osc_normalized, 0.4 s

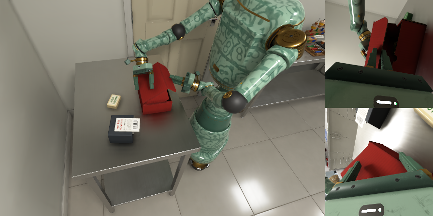R 573 0 113, 11 71 -70, 53 -64 -56, 109. L 411 -15 129, 83 -56 7, 7 -2 -100, 13. Base. Camera 750 699 809, -25 -59 -77, -95 32 7

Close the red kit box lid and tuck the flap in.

[-0.002, -0.001, -0.001, 0.000, 0.000, 0.000, -0.96, 0.046, -0.009, -0.052, 0.050, 0.474, 0.098, 0.57, 0.000, 0.000, 0.000]
